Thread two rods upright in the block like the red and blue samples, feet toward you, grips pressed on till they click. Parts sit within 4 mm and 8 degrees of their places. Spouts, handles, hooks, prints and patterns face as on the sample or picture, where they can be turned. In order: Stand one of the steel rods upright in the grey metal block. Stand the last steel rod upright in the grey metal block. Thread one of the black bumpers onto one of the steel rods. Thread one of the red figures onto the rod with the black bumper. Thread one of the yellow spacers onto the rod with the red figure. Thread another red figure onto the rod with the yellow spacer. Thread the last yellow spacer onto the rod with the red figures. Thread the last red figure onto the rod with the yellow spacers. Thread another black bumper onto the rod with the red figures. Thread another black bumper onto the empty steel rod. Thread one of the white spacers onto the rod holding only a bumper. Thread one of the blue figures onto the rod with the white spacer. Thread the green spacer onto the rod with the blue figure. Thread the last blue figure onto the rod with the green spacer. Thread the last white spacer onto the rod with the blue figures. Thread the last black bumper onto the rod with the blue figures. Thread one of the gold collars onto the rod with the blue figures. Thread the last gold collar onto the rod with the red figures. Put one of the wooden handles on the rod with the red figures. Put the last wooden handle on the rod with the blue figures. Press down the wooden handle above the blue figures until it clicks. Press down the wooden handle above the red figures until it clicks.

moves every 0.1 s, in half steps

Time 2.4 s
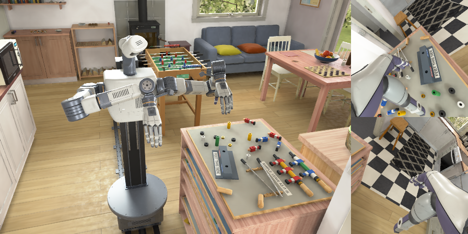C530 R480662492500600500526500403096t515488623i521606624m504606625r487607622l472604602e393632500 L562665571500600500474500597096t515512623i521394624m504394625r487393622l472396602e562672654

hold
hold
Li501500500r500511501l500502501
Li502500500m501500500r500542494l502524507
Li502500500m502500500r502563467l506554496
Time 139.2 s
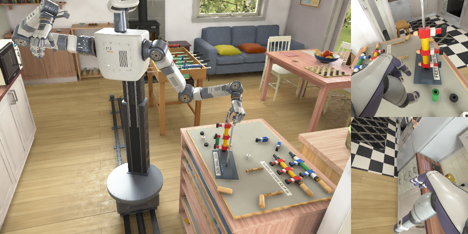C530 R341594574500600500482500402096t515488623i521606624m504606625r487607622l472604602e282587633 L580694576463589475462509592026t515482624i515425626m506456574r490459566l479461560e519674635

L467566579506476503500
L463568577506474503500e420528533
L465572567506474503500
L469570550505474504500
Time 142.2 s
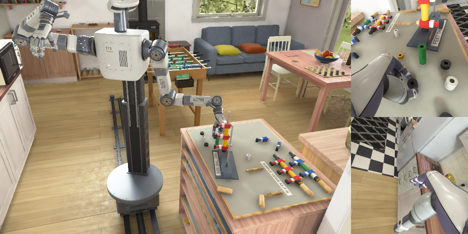C530 R341594574500600500482500402096t515488623i521606624m504606625r487607622l472604602e282587633 L566726591467590470437503577011t516473624i515438625m506456571r491459563l479461556e489684641

Lm500500497l500500498
Lt500492498i501507498m500500497r500500497l500500498
L500500500m500500497l500499498
L500486500500494500500m500500497r500499498
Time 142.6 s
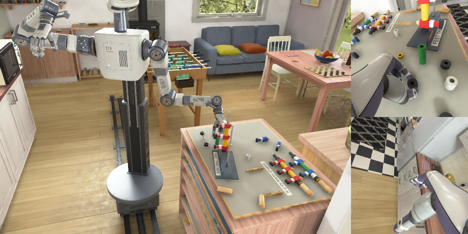C530 R341594574500600500482500402096t515488623i521606624m504606625r487607622l472604602e282587633 L566726591467590470437503577010t516473624i516438626m507456567r490460559l479460554e489684641

L502472499500486500500t500493499i501506499l500499499e482506489
L508462491495476496500t500496499i500504499m499500500r500499500
L519456480492468491500t500495499m500500502l500500501
L528454472490466487500r500500501
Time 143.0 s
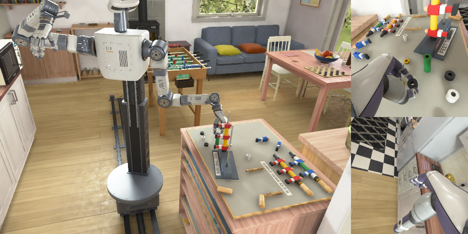C530 R341594574500600500482500402096t515488623i521606624m504606625r487607622l472604602e282587633 L569718589476590463425507566011t515473624i515438626m506456566r490459559l478459553e484685637

L533452465488466484500r500500501
L535452461489468481500
L539448459491468480500
L539448456491468477500e482504432
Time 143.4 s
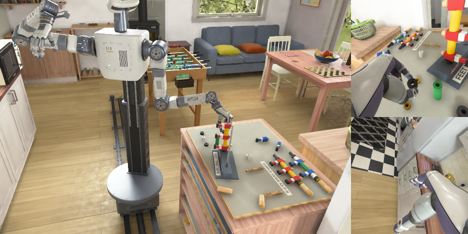C530 R341594574500600500482500402096t515488623i521606624m504606625r487607622l472604602e282587633 L577708581498588453413522545011t515473624i515438626m507456567r490459560l478460554e479687628

L539446452491468477500e479500408
L535440449494468478500e480492398
L532432447496466481500e481484395
L521418444497466488500e483476383
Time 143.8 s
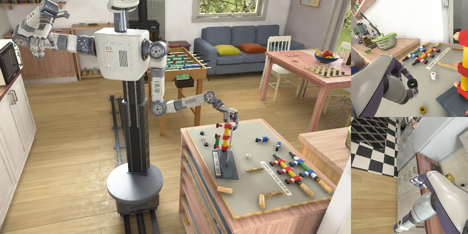C530 R341594574500600500482500402096t515488623i521606624m504606625r487607622l472604602e282587633 L586695570523584451410537522011t515473624i515438626m507456567r490459560l478460554e475686607

L506406443500466496500e485464370
L487402450501472506500e488450371
L472398456502476515500
L457402465502482527500
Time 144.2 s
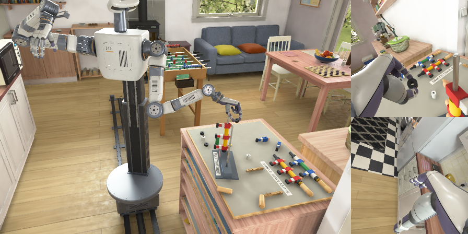C530 R341594574500600500482500402096t515488623i521606624m504606625r487607622l472604602e282587633 L585674560530585457406535502011t515473624i515438626m507456567r490459560l478460554e473676580

L447408473498486533500
L443414477498488536500t502494499i501506498m500500501
L447426475497490534500
L460444475497492527500t502493498i501507498m500500499
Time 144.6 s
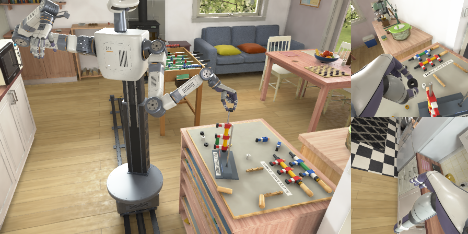C530 R341594574500600500482500402096t515488623i521606624m504606625r487607622l472604602e282587633 L573656554513589457401511492011t516473624i515438625m507456568r490459560l478460554e475661561

L474466476498492517500t500492498r500499499l501500499
L488484484501496509500m500500498r499499498
Lt500495499i501505499
L502500499t500496499m499500500r500500501
